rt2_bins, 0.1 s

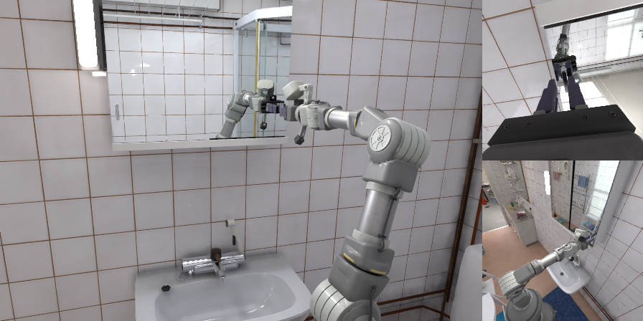R 367 -514 668, 71 -71 -3, 71 71 0, 24. Camera -65 647 784, 46 -86 -24, -88 -47 2

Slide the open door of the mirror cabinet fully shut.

0 120 136 128 128 128 128 118
